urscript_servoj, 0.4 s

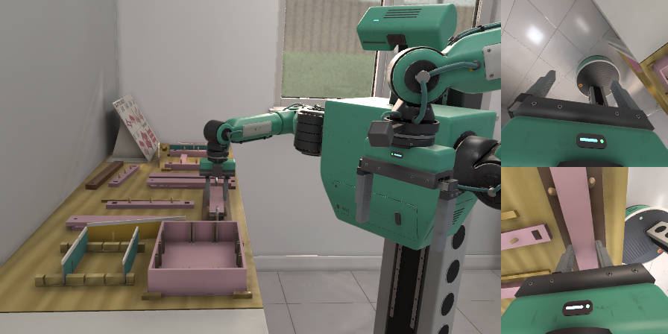R joints 96 133 -100 137 -97 88 -51, 189 -547 49, 1 0 -100, -83 56 -1, 42. L joints -22 135 39 122 130 -75 51, 433 252 274, 0 0 -100, 0 -100 0, 110. Torso joints 517. Base. Camera 964 573 506, -61 -75 -25, -78 62 4
servoj([1.6692, 2.3136, -1.7495, 2.3918, -1.6996, 1.5366, -0.8922]) # right
rq_move(158) # right
servoj([-0.3766, 2.3597, 0.6733, 2.1364, 2.2689, -1.3160, 0.8901]) # left
rq_move(0) # left
set_torso([0.517])
set_base([0.000, 0.000, 0.0000])

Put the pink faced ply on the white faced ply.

servoj([1.6685, 2.3130, -1.7514, 2.3912, -1.7005, 1.5355, -0.8921]) # right
rq_move(123) # right
set_base([0.000, 0.000, 0.0001])
